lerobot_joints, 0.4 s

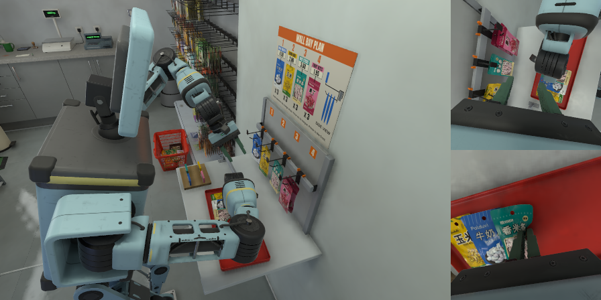R joints 94 10 -101 88 75 -76 -93, 435 11 818, 0 1 -100, -10 -99 -1, 7. L joints 148 35 -119 122 89 -46 172, 464 69 1107, 42 -35 -84, -88 5 -46, 50. Torso joints 462. Base. Camera 207 -622 1674, 24 77 -59, 96 -29 0
{"right_j1.pos": 94.1, "right_j2.pos": 9.8, "right_j3.pos": -101.2, "right_j4.pos": 87.9, "right_j5.pos": 75.2, "right_j6.pos": -75.6, "right_j7.pos": -92.7, "right_grip.pos": 6, "left_j1.pos": 148.2, "left_j2.pos": 34.5, "left_j3.pos": -118.8, "left_j4.pos": 122.5, "left_j5.pos": 88.8, "left_j6.pos": -46.1, "left_j7.pos": 172.0, "left_grip.pos": 46, "t1.pos": 462.5, "forward.pos": 0.0, "left.pos": 0.0, "turn_left.pos": 0.0}

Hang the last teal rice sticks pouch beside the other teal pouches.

{"right_j1.pos": 94.0, "right_j2.pos": 9.8, "right_j3.pos": -101.3, "right_j4.pos": 87.8, "right_j5.pos": 75.1, "right_j6.pos": -75.5, "right_j7.pos": -92.7, "right_grip.pos": 2, "left_j1.pos": 142.5, "left_j2.pos": 39.0, "left_j3.pos": -112.6, "left_j4.pos": 125.6, "left_j5.pos": 83.6, "left_j6.pos": -51.9, "left_j7.pos": 172.2, "left_grip.pos": 46, "t1.pos": 463.0, "forward.pos": 0.2, "left.pos": 0.0, "turn_left.pos": 0.0}
